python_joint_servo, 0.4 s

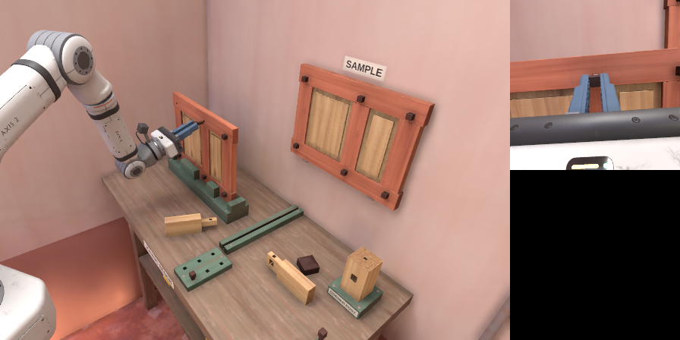R joints -4 62 99 35 -94 -12, 765 -74 1066, 79 -51 33, -54 -84 0, 13. Torso joints 608. Base. Camera -95 -546 1503, 82 24 -52, 31 -95 5
arm.servo_j([-0.077, 1.086, 1.720, 0.610, -1.633, -0.205])
arm.gripper.move(0.013)
torso.move(0.608)
base.move(0.000, 0.000, 0.000)

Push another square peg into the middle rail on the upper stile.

arm.servo_j([-0.065, 1.082, 1.691, 0.604, -1.576, -0.217])
arm.gripper.move(0.000)
